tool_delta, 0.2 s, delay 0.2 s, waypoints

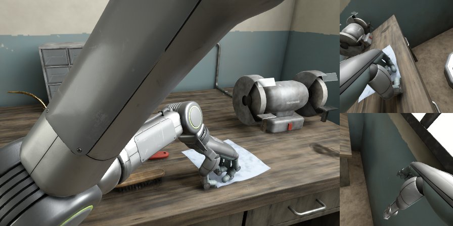R 992 162 307, 0 100 0, 47 0 88, 114, tips 18 -13 147, 25 124 148, 5 125 149, -15 125 145, -33 123 122. L 138 438 521, 0 100 0, -89 0 -46, 8, tips 21 -37 128, 21 -74 129, 8 -52 88, -12 -48 78, -25 -47 71. Camera 435, 0 40 92, 100 -1 0

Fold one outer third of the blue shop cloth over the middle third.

R500500500500500500500 L500493502499500500494t500497500i500506501m500500501r500500500l501500500
